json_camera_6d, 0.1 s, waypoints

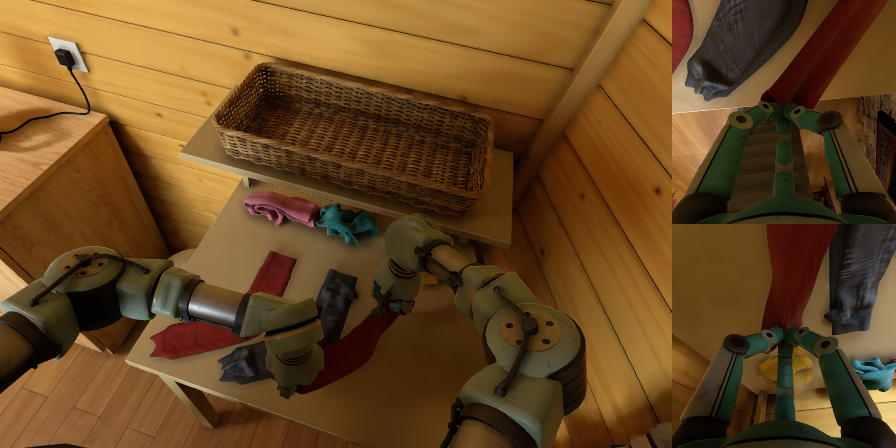R 118 166 847, -5 59 80, -47 -72 51, 0, tips 0 -9 146, 5 5 147, -5 4 146. L -73 286 736, -4 62 78, 99 -8 12, 1, tips 0 8 147, 7 -4 147, -8 -4 147. Base. Camera 874, 7 -61 -79
{"right": {"position": [0.118, 0.166, 0.847], "rotation": [-0.881, 0.355, -0.314, -0.471, -0.722, 0.506], "gripper": 0.000, "thumb": [0.000, -0.009, 0.146], "index": [0.005, 0.005, 0.147], "middle": [-0.005, 0.004, 0.146]}, "left": {"position": [-0.073, 0.286, 0.736], "rotation": [-0.141, -0.781, 0.608, 0.989, -0.084, 0.121], "gripper": 0.001, "thumb": [0.000, 0.008, 0.147], "index": [0.007, -0.004, 0.147], "middle": [-0.008, -0.004, 0.147]}, "base": [0.000, 0.000, 0.000]}

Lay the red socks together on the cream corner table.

{"right": {"position": [0.113, 0.164, 0.848], "rotation": [-0.882, 0.352, -0.313, -0.468, -0.728, 0.500], "gripper": 0.050, "thumb": [0.000, 0.025, 0.121], "index": [-0.032, -0.018, 0.105], "middle": [0.032, -0.019, 0.105]}, "left": {"position": [-0.077, 0.285, 0.737], "rotation": [-0.136, -0.781, 0.609, 0.990, -0.078, 0.120], "gripper": 0.050, "thumb": [0.000, -0.026, 0.120], "index": [-0.031, 0.018, 0.105], "middle": [0.032, 0.019, 0.104]}, "base": [0.000, 0.000, 0.000]}
